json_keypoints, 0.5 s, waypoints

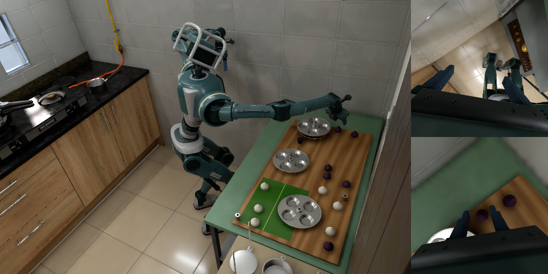R 713 -318 82, 48 17 -86, 33 -94 0, 45. L 251 299 267, 0 0 -100, 0 -100 0, 110. Base. Camera -265 -1489 1143, 14 78 -61, 95 -27 -12
{"right": {"points": [655.6, -337.8, 185.3, 701.9, -287.2, 81.6, 723.4, -348.7, 81.7]}, "left": {"points": [250.8, 299.0, 386.6, 250.9, 234.0, 266.6, 250.8, 364.0, 266.6]}, "base": [0.0, 0.0, 0.000]}

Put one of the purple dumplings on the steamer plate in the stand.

{"right": {"points": [655.0, -337.6, 156.4, 700.9, -286.7, 52.6, 722.9, -348.1, 52.7]}, "base": [-0.2, 0.0, 0.000]}
